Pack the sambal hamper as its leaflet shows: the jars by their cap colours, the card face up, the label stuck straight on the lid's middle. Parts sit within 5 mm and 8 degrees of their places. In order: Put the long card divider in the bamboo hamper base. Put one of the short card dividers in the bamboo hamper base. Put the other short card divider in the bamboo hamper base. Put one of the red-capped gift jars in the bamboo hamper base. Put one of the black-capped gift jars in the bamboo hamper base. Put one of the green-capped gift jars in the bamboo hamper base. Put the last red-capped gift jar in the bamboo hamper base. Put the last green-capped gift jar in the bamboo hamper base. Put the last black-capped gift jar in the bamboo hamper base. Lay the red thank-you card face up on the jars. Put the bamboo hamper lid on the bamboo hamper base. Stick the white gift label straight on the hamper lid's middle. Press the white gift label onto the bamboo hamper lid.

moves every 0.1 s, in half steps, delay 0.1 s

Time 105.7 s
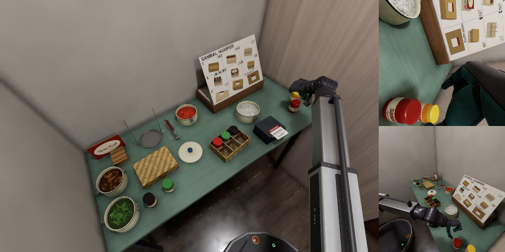C551 R633680440543584532440500580040t515507622i515588622m507536586r492532578l482532570e622638379

R518526512
R505514504
hold
hold
R497498500
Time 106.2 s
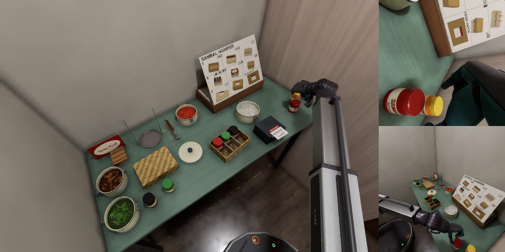C551 R636683441544584532442499582040t515507622i515588622m507536586r492532578l482532570e623641381

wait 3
R496498499
hold
R497498500
hold
R497502500
R497520500
R496540502
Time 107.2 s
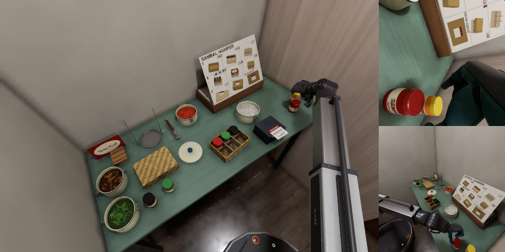C551 R635684441544584532442499582040t515507622i515588622m507536586r492532578l482532570e623642381

R496548502
R497546500
R497538500
R497530500
R497518500
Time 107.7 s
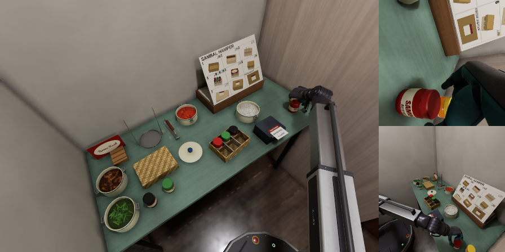C551 R635695441544584532442500582040t515507622i515588622m507536586r492532578l482532570e623652381

hold
hold
Rt500502500i500499500
Rt500505500i500495500
Rt500509500i500492500
Rt500510500i500491500
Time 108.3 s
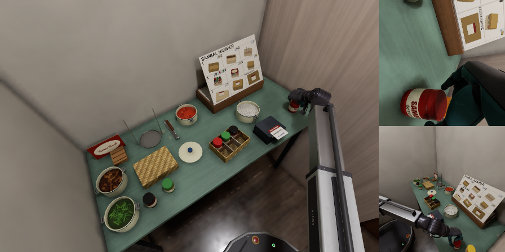C551 R635696441544584532442499582035t515510622i515584623m507536586r492532578l482532570e623652381

Ri500491500
Rt500502500
Rt500496500i500495500
Rt501502499i501491500m500499497r500499496l501500497
Rt501508498i501489499m500498496l501499496
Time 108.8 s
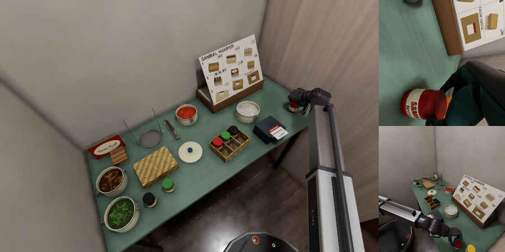C551 R635696441544584532442499582027t515513622i516575623m507536586r492531578l482532570e623652381

Ri501492500m500498496r500499496l502499496
Rt501513498i501488499m500498496r500499496l502499496
Ri501487498m500498496r500499496l501500496
Rt501513498i501485498m500499496r500499496l501499496
R497500500500500497500m500499496r500499496l501499496
Rt501512498m500499496r500499496l501500496
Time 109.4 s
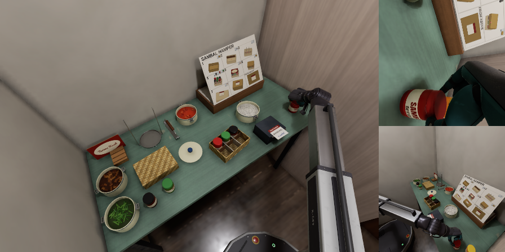C551 R635696441544584532442499582024t515515622i516574623m507533579r492530572l483531563e623652381

Rt500512498m500499496r500499496
R497494500m500499496r500499496
R497474500m500500496r500500496l500500498
R492448497500498500500
R474430484500490500500
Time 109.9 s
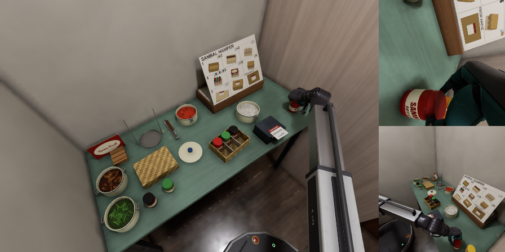C551 R635693442545584532442500581023t515515622i515574623m507532572r492529566l484531557e623648381

R451428469500482500500i501487498m500500498r500500497
R430438457500478500500
R417450450500478500500
R411460445500478500500
R412466443500478500500
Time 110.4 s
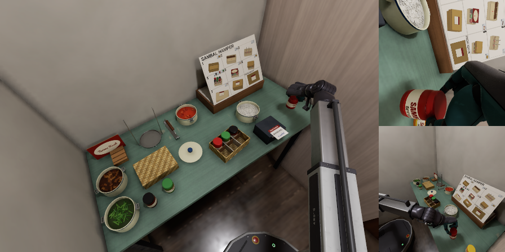C551 R620678432539583539430500571023t515515622i515574623m507532570r492529565l483531556e612636370

R409472444499478502500
R407474444499480502500
R408476442498480499500
R405480443498478499500
R405482443499478502500
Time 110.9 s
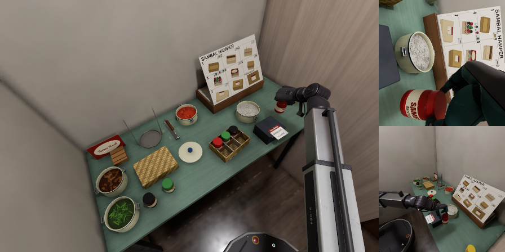C551 R597671418532583545418501557023t515515622i515574623m507532570r492528565l483531556e597630356

R405482443499480502500
R408484442499480502500
R406486441500478500500
R406488441499478502500
R405490443497478500500
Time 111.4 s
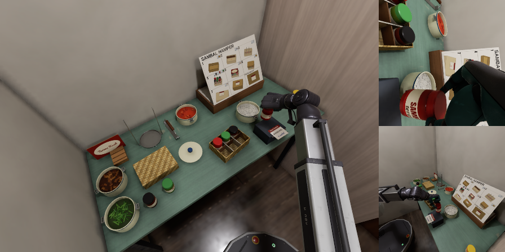C551 R575667405524583550409500542023t515515622i515574623m507532570r492528565l483531556e585628346

R405494443497476500500
R407498444500476500500
R416506448500476500500
R428516456499478502500
R450526470499482502500
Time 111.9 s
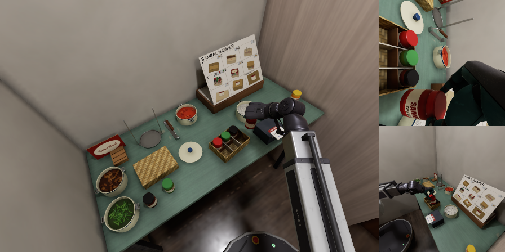C551 R551665391514583554403501523023t515515622i515574623m507532570r492528565l483531556e570627336

R468530480499484502500
R483520492
R494508498
hold
hold
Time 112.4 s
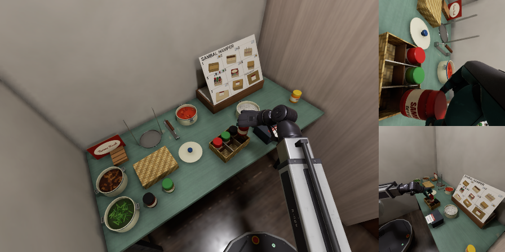C551 R543671386507583555401500513023t515515622i515574623m507532570r492528565l483531556e567632334

hold
hold
R499502502
hold
hold
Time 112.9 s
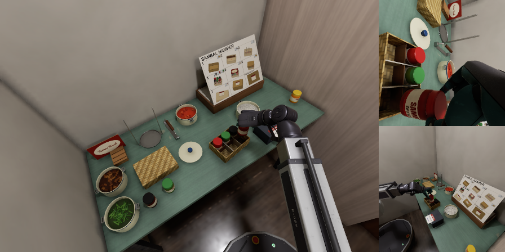C551 R543671386507584555401500513023t515515622i515574623m507532570r492528565l483531556e567632334

Rt499512498
hold
R499504502
R497522500498500499500
R498540499
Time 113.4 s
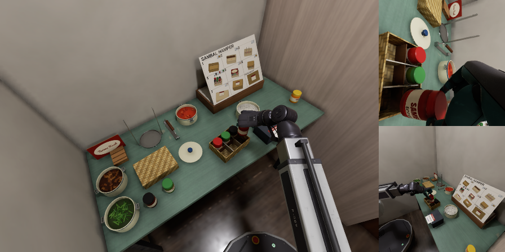C551 R543673386507584554401500513023t514515622i515574623m507532570r492528565l483531556e567633334

R498546499498498499500
R498542499
R498534499498500499500
R498530499
R499530502
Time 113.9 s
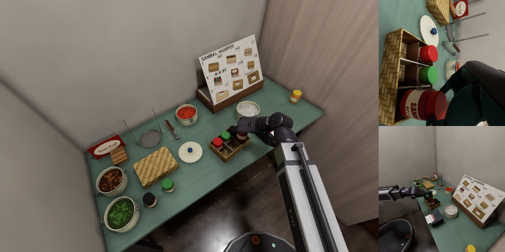C551 R543683386508584553401501512023t514515622i515574623m507532570r492528565l483531556e567641334

R499532502
R499536502
R498538499
R497538500
R497534500
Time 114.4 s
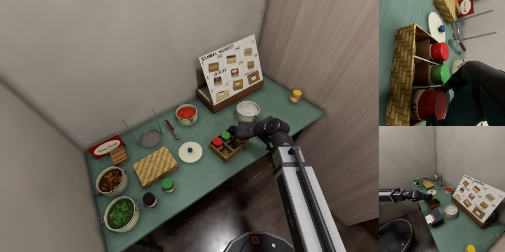C551 R543693386508584553401501512023t514515622i515574623m507532570r492528565l483531556e567649334

R499522502
hold
hold
R498500499
hold
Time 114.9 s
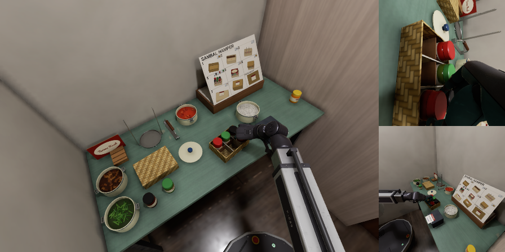C551 R543695386508584553401501512023t514515622i515574623m507532570r492528565l483531556e567651334

hold
Rt501506499i501493499r500500499
R499500502t501500500i501500500r500500501
Rt500499500i500501500r499500500
Rr500500499
Rt499499500i499500500r500500499
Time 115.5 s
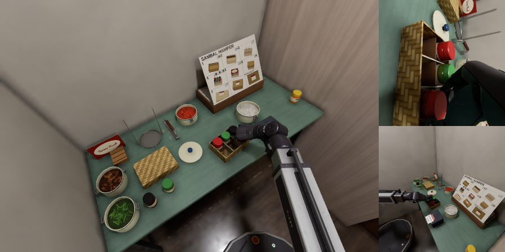C551 R544695386508584553401501512026t514513622i515576623m507532570r492528565l484530556e567651333

Rt500499500i500501500
Rt500495499i500505500m500500501r500500501l500500501
Rt500495500i500507500m500501508r500500503l500500506
Rt500498500m500502509r499502506l500499507
Rt500501500m499503510r499502508l499501509
Rt500502500m499503509l499501505
Rm500501503r500500504l500501503
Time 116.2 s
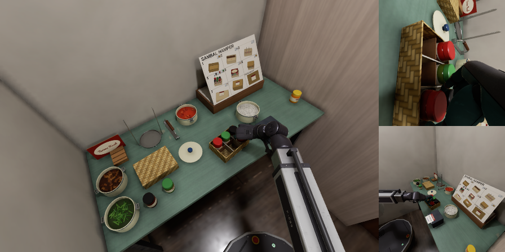C551 R543695386508584553401501512034t515510622i515583623m506534580r492530573l483530564e567651333

Rm500501503r500501503l500501502
Rm500501503r500501503l500502505
hold
R499494502
R499484502
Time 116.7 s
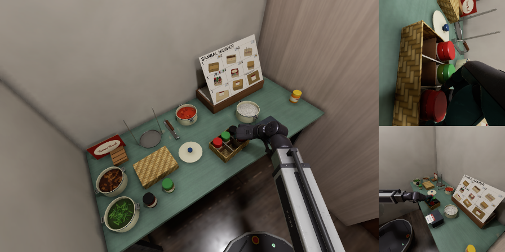C551 R544695386508584553401501512034t515510622i515584623m506536586r492531578l482533570e567651334

R499472502t500498500i500503500l500500501
R497460500t500497500i500504500
R497454500
R498456499
R498466499i500501500
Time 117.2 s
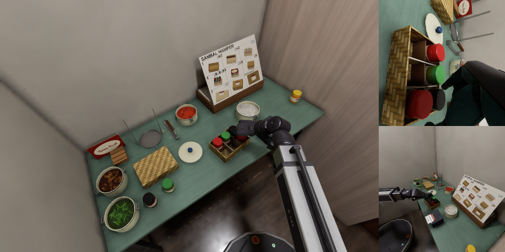C551 R543685385508584553401501512039t515508622i515587622m506536586r492531578l482532570e567643333

R498484499
hold
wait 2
R499498502
R499488502e500488500
R499476502e500476500
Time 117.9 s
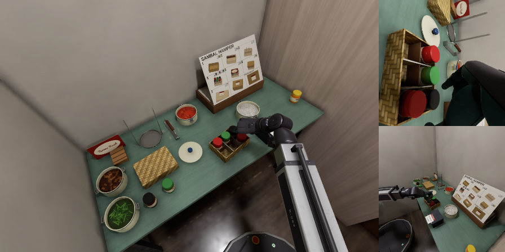C551 R543683385508584553401501512040t515507622i515588622m506536586r492531578l482532570e567640333

R497464500e500464500
R497454500e500454500
R497446500e500446500
R499448502e503448500
R499454502e500454500
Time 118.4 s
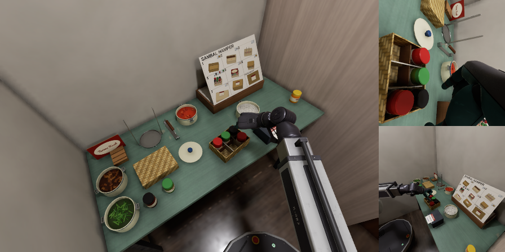C551 R543671385508584553401501512040t515507622i515588622m506536586r492531578l482532570e567628333

R499460502e500460500
R499464502e500462500
R499460502e501458498
R497458500e501458498
R497462500e500462500
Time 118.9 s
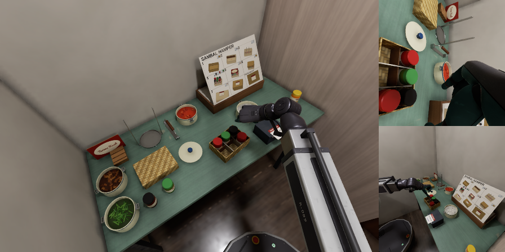C551 R544660385508584553401501512040t515507622i515588622m506536586r492531578l482532570e567618333

R497460500e500460500
R499460502e500458500
R499456502e500454500
R499454502e500454500
R499458502e500458500
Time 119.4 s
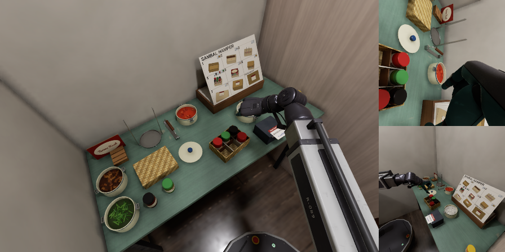C551 R543649385508584553401501512040t515507622i515588622m506536586r492531578l482532570e567607333

R497468500e500468500
R497480500e500476500
R499492502
R499498502
hold
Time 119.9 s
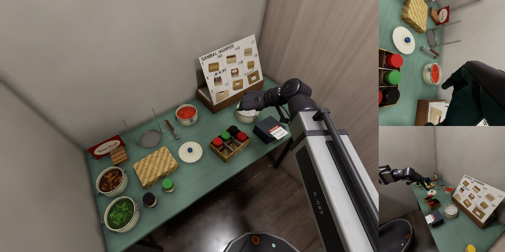C551 R544643385508584553401501512040t515507622i515588622m506536586r492531578l482532570e567602333

hold
hold
R476506489500494500500
R453512476500488500500
R431518461501482498500
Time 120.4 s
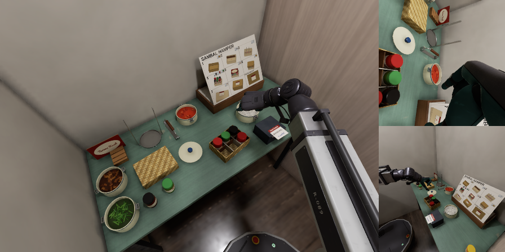C551 R540644384506584554400501510040t515507622i515588622m506536586r492531578l482532570e564603332

R418520455502478501500
R410522449502476501500
R407524449499474502500
R407528449497472500500
R406528451497472500500
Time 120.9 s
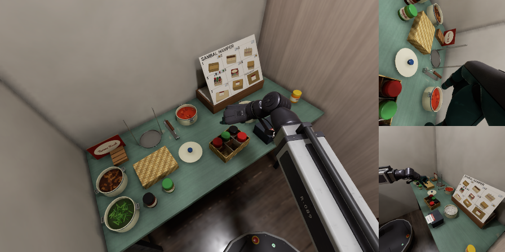C551 R518650371495584554401501490040t515507622i515588622m506536586r492531578l482532570e550608325

R409528451497472500500
R409528451496472502500
R410530449496472502500
R410530446497474500500
R410532446499474502500
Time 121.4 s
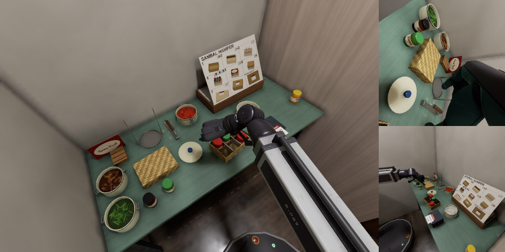C551 R497656360484585551405501468040t515507622i515588622m506536586r492531578l482532570e537612322

R413530446499476502500
R414532444500476503500
R415532443500478503500
R415534443500480503500
R416534441500480503500
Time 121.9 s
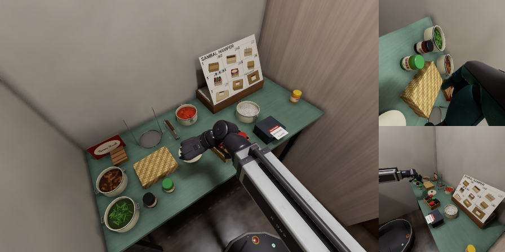C551 R471666344472584546415501448040t515507622i515588622m506536586r492531578l482532570e517620315

R418538443500480503500
R419542444500480503500
R429546451499480502500
R441546461500482500500
R460546473500486500500
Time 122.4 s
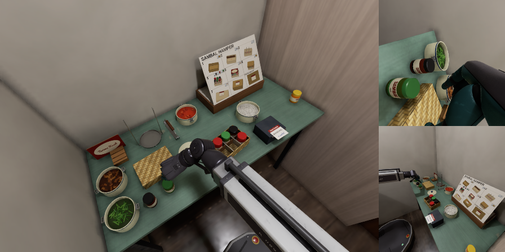C551 R451676329464584541425501434040t515507622i515588622m506536586r492531578l482532570e502629309

R475540483500488500500
R489524494
hold
hold
hold
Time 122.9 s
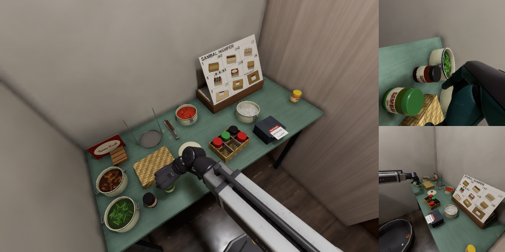C551 R446683326461584539430501429040t515507622i515588622m506536586r492531578l482532570e498634309

hold
R500522503
R500544503497500500500
R499554502
R499550502
R499542502
